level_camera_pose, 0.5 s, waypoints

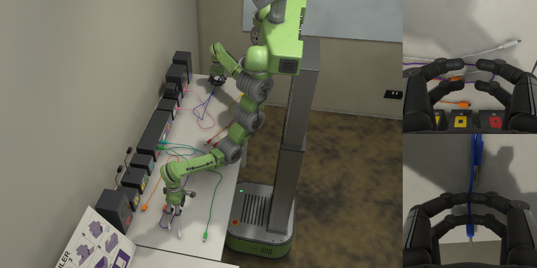R 47 1373 1873, 0 100 0, -96 0 29, 0, tips 19 -7 131, 18 7 131, -18 7 130, -18 -9 130. L -160 1324 896, 0 100 0, -23 0 -97, 14, tips 19 15 130, 18 -15 130, -18 -16 130, -18 15 130. Base. Camera 2249, -3 70 72, 100 4 0
R512843718500600500404500529000t500500500i500500500m500500500r500500500 L460831474500600500477500403014t500500500i500500500m500500500r500500500 B500500500

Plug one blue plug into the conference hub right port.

R502831708500600499401500510000t500513491i500482487m500483489r500517489 Li500499500r500501500
